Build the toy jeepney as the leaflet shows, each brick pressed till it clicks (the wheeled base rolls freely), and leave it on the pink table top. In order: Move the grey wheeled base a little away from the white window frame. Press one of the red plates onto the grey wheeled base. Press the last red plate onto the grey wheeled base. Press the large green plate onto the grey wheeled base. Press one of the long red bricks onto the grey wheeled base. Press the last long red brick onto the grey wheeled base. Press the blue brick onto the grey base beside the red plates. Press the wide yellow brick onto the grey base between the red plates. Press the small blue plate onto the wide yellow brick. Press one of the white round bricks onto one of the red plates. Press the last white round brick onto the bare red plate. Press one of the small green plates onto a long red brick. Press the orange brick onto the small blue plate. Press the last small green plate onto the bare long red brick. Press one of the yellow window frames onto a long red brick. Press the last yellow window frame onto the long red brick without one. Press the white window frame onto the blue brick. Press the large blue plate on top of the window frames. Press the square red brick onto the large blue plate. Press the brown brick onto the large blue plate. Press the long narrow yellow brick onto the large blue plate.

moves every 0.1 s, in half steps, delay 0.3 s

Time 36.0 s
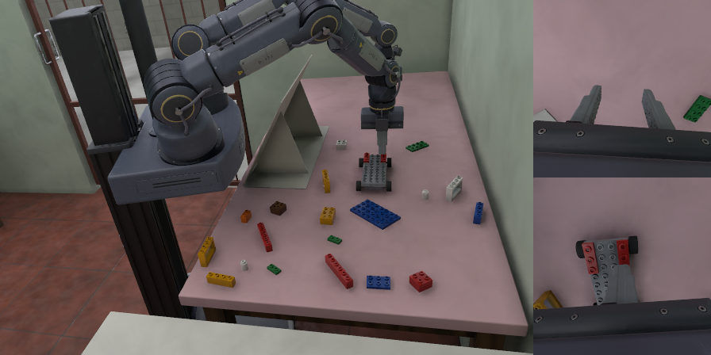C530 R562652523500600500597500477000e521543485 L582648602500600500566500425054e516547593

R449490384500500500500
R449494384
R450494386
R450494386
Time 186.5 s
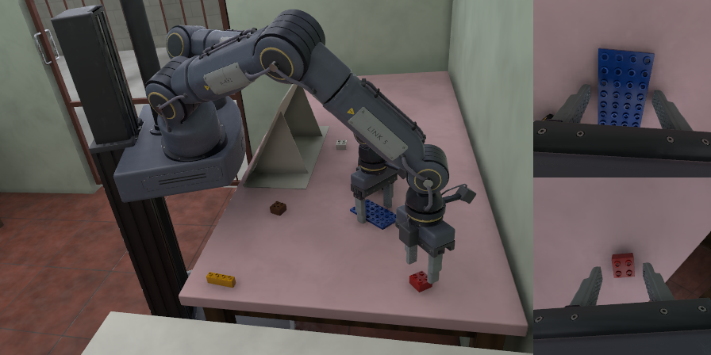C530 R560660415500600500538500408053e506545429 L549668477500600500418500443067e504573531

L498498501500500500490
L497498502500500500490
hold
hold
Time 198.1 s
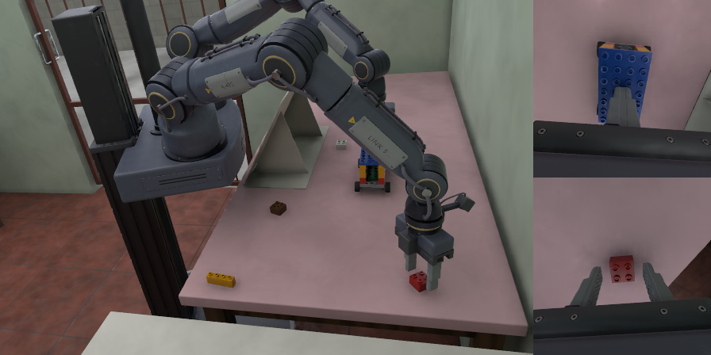C530 R559666414500600500538500408053e507549429 L555644514500600500403500524000e513543565

hold
R498498501500500500460
R498498501500500500460
R499498503500500500460
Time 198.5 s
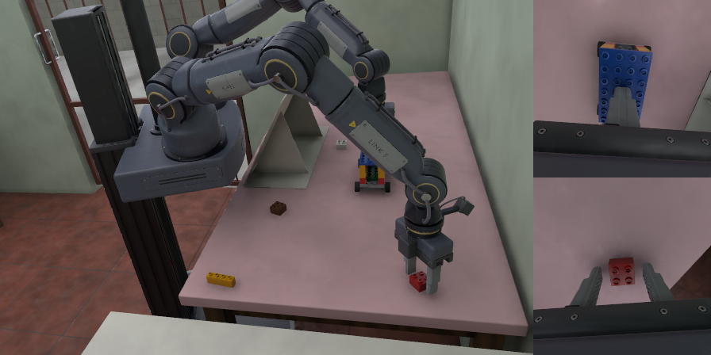C530 R559667415500600500538500408053e507550429 L555644514500600500403500524000e513543565

R499498503500500500460
R498498501500500500466
hold
hold
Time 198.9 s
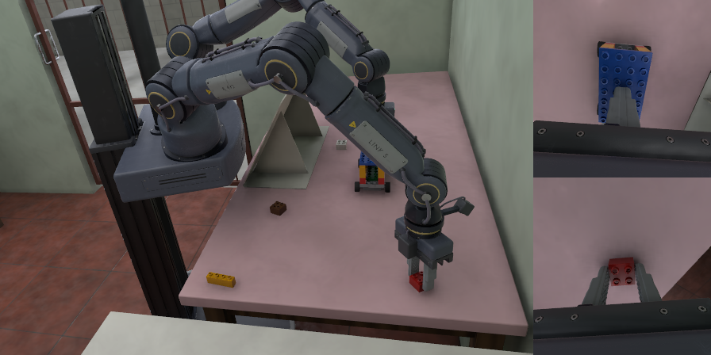C530 R559667415500600500538500408031e507550429 L555644514500600500403500524000e513543565

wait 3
R497482504 L497488502
R498464508500498500500 L495476507499498498500
R498446529500492500500 L484476529499490498500
R497436557500486500500 L472484557500484500540
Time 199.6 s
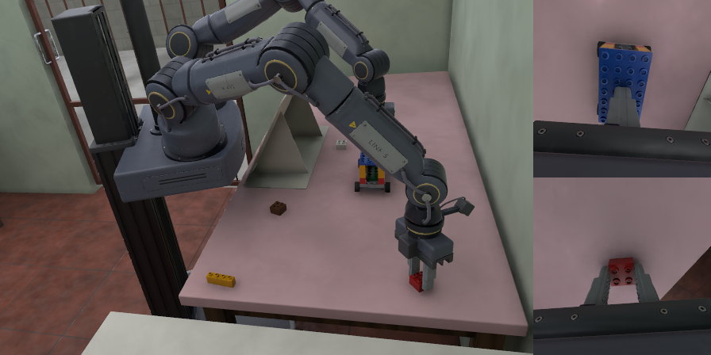C530 R559666415500600500538500408030e507549429 L555643514500600500403500524000e513542565

R496438587500478500500 L463494581500476500540
R495450606500472500500 L454506594500470500540
R495462618500470500500 L449514602500468500540
R495470622500470500500 L451518601500470500540
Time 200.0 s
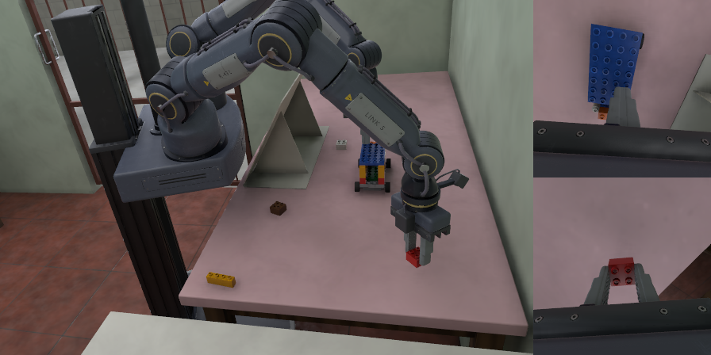C530 R559653426500600500548500412030e505537434 L550640525501600500401501512000e510533573

R495474622500468500500 L457522591501474502527
R497476626500468500500 L462524579501476502500
R497478621500468500500 L474520551500484500500
R494478625501468502500 L485518527500492500500
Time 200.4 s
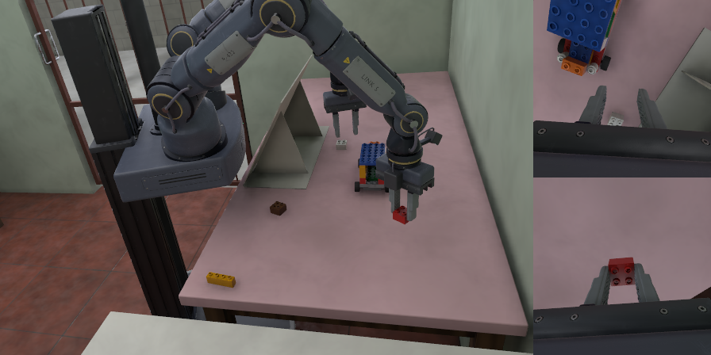C530 R558646453500600500567500426030e507528445 L540644547500600500401500489053e505525585

R495478622501468502500 L494510510500496500500
R495478622500468500500e514496549
R494478625502468499500
R493482623502468499500
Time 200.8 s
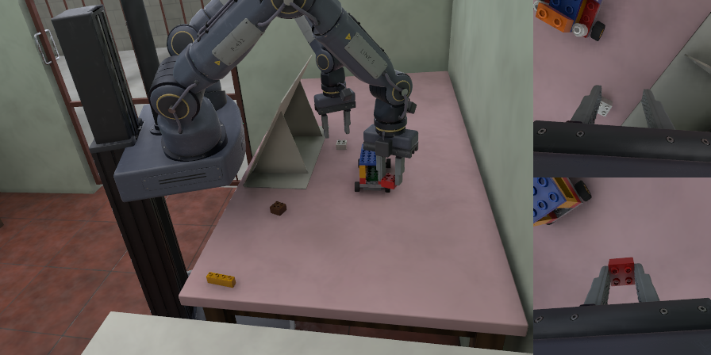C530 R557641483500600500585500447030e510524458 L536648554500600500402500481053e505525587

R495486613500470500500 L498498501
R495492601500474500500
R497502573502482499500
R498510542500488500500
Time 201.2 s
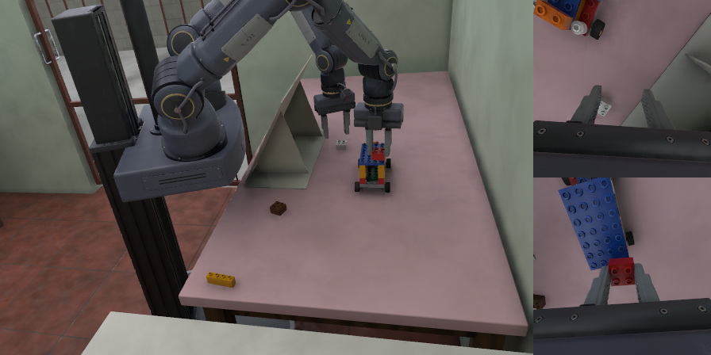C530 R556638509500600500595500469030e513524470 L536648554500600500402500481053e505525587

R498506517
hold
hold
hold
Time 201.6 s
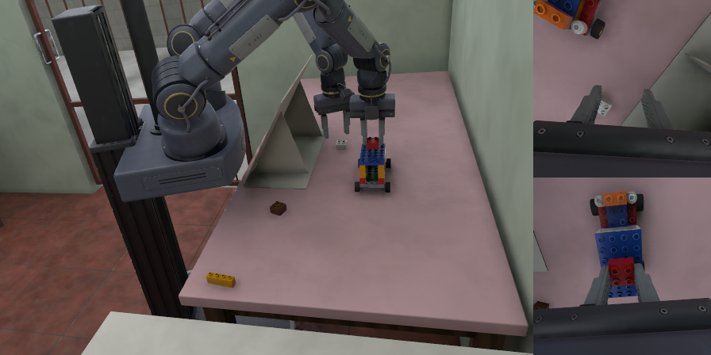C530 R556639517500600500597500476030e515527476 L536648554500600500402500481053e505525587

hold
hold
R499500498
L499500498
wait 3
R497500499
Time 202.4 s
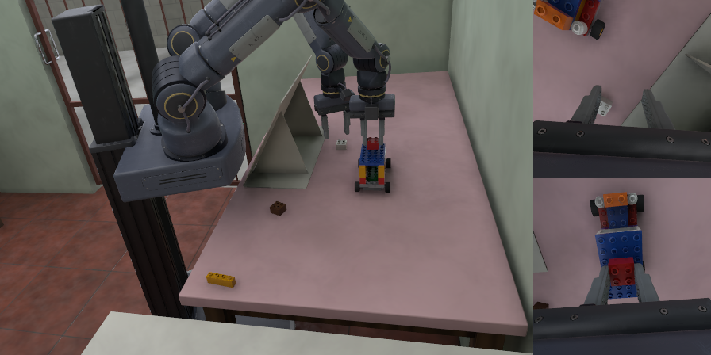C530 R556639517500600500597500476030e515527476 L537648554500600500402500481053e505525587

R496504497
R496508497
R497508499
R497508499
R497506499
hold
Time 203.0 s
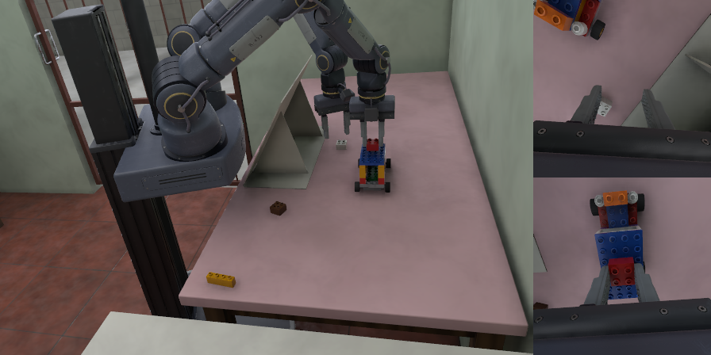C530 R556641516500600500597500476030e516528476 L537648554500600500402500481053e505525587

R496500500
R497502502
R498504501
R497506499
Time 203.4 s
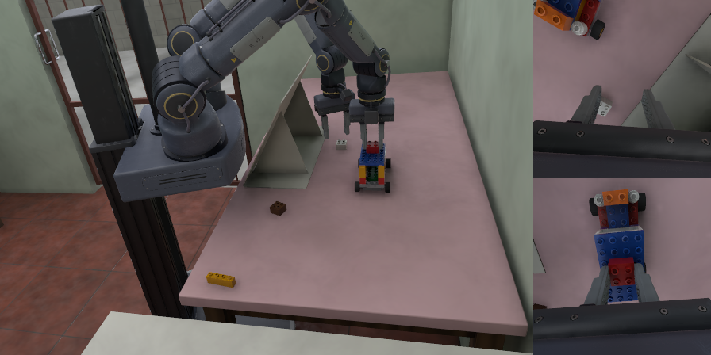C530 R556642516500600500597500476030e516528476 L537648554500600500402500481053e505525587

R497510499
R497514499
R496518497500500500500
R496514497
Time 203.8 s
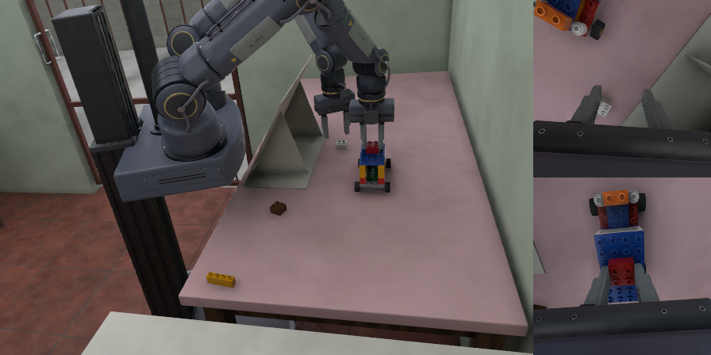C530 R556642516500600500597500476030e516528477 L536648554500600500402500481053e505525587

hold
hold
hold
hold
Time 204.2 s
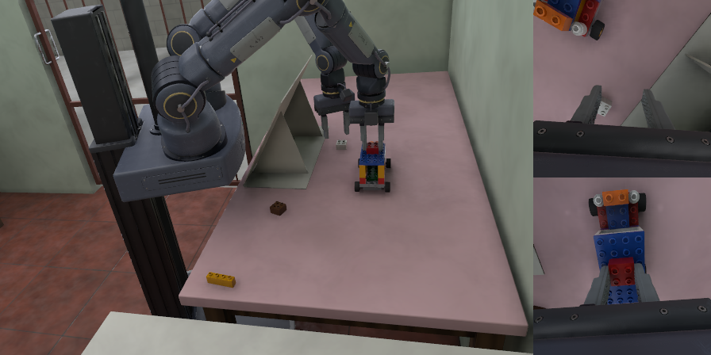C530 R556643517500600500597500476030e517529477 L536648554500600500402500481053e505525587

hold
R496506497
R497500499500500500510
R497498499500500500509
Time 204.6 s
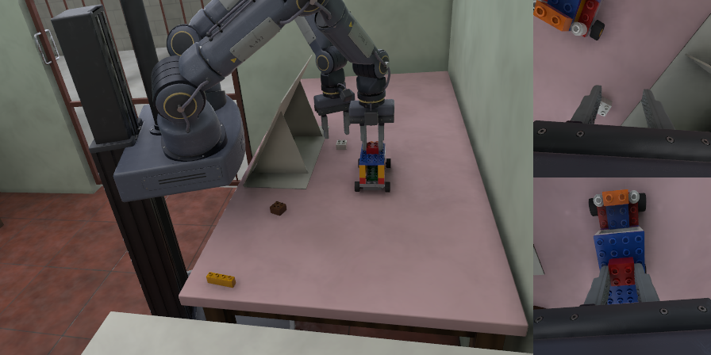C530 R556643517500600500597500476030e517529477 L536648554500600500402500481053e505525587

hold
hold
R498496501
R498484501
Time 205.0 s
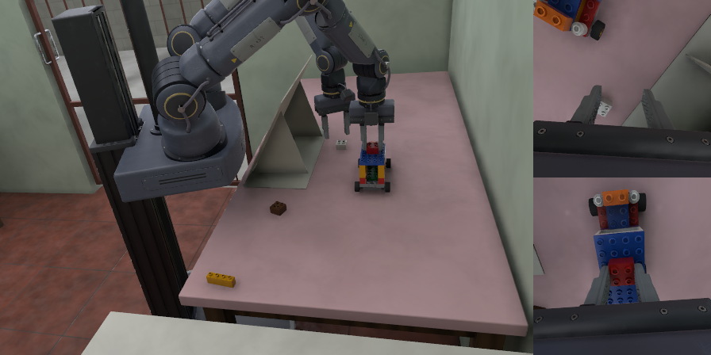C530 R556643516500600500597500476040e516529477 L537648554500600500402500481053e505525587

R496468497
R489462476500510500500
R480462452500524500500
R469470421500538500500
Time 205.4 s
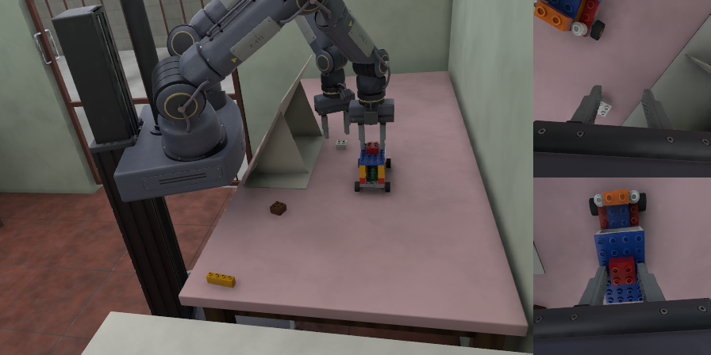C530 R556641516500600500597500476039e515526476 L537648554500600500402500481053e505525587

R459478395500552500497
R455486383500558500500
R455488383500556500500
R453490380500558500500
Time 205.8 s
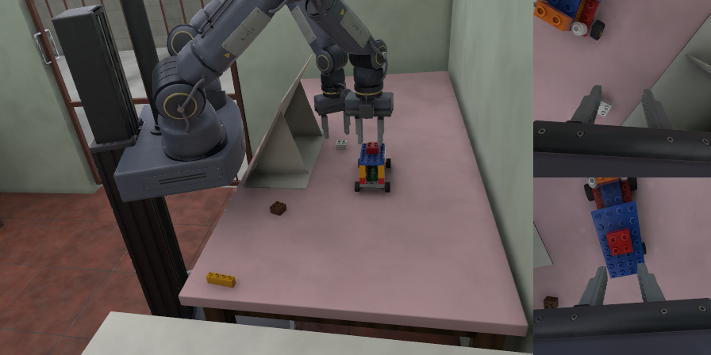C530 R551633503500600500589500455039e506517467 L537648554500600500402500481053e505525587

R453492384501558502500
R455492383499556503500
R454490381498558501500
R456492389500554500500
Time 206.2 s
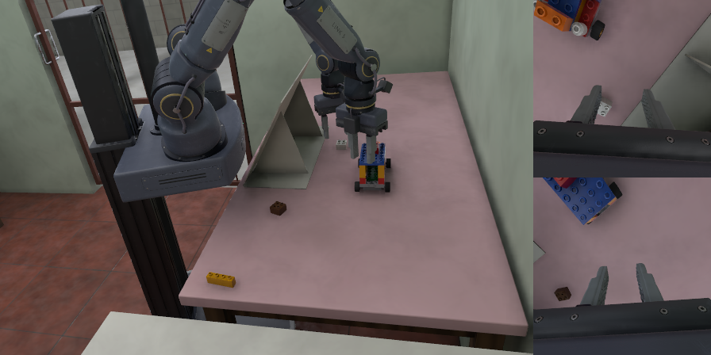C530 R541631477501600501561500421036e495510455 L536648554500600500402500481053e505525587

R462492404500546500500 L498498501
R471494429498534501500
R481496458498522501500
R492498482
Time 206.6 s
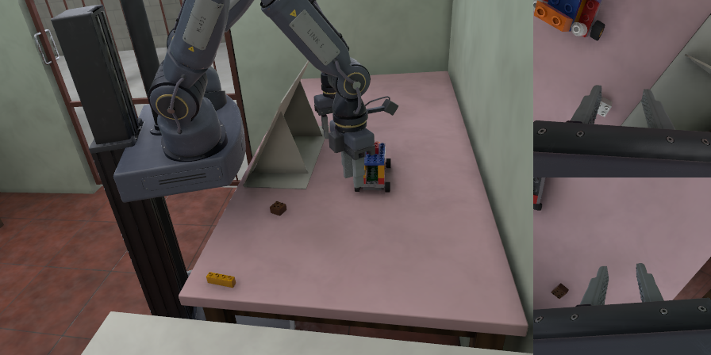C530 R532630452500600501523501403036e485507447 L536648554500600500402500481053e505525587

hold
R498498501500500500500
hold
B500501499
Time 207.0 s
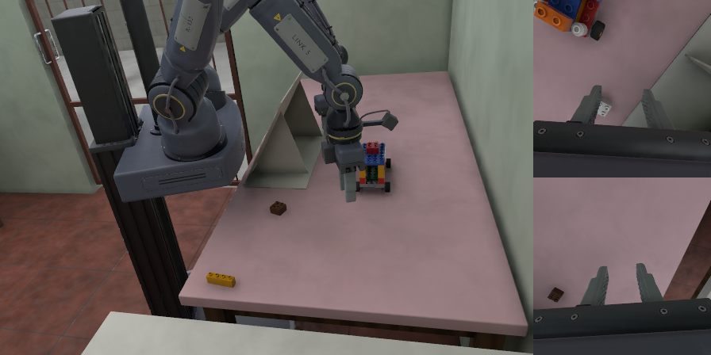C530 R529629443500600500509500400036e483506446 L537648554500600500402500481053e505525587

B497506491
B493515475
B489525459
B486533446
B484538439
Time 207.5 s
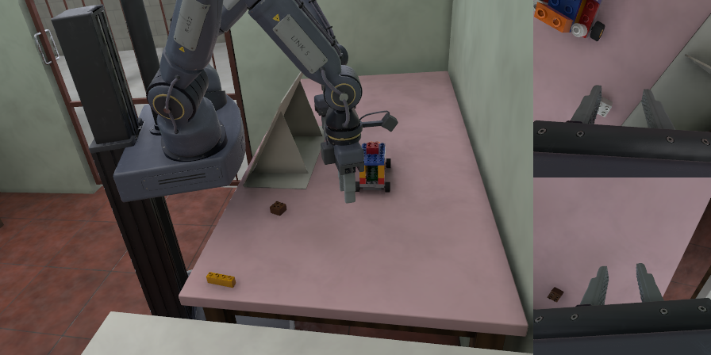C530 R526629442500600500507500400036e479506447 L536648553500600500401500483053e505525587

B484539438
B484537440
B486531448
B490522463
